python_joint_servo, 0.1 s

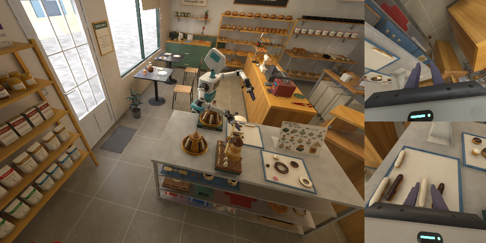R joints 98 69 -110 87 -75 34 -16, 626 -379 80, 63 31 -71, 43 -90 -1, 38. L joints 109 32 -97 94 -107 71 -119, 633 119 221, 63 -7 -78, 10 99 0, 31. Torso joints 375. Base. Camera 724 -1824 1202, -39 66 -64, 84 54 5
right.servo_j([1.711, 1.207, -1.927, 1.518, -1.307, 0.589, -0.271])
right.gripper.move(0.038)
left.servo_j([1.904, 0.558, -1.696, 1.635, -1.867, 1.231, -2.084])
left.gripper.move(0.031)
torso.move(0.375)
base.move(0.000, 0.000, 0.000)

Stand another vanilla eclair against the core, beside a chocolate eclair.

right.servo_j([1.670, 1.171, -1.934, 1.497, -1.316, 0.516, -0.256])
left.servo_j([1.904, 0.559, -1.696, 1.636, -1.868, 1.230, -2.084])
